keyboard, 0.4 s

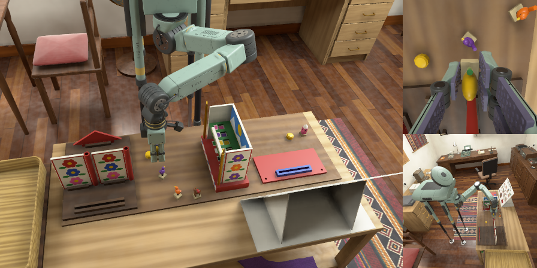R -106 899 731, 0 100 -1, 13 -1 -99, 21. Base. Camera 1782, 3 74 68, 100 -5 0

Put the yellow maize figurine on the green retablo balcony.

> d92 r47 w29 e33 x21
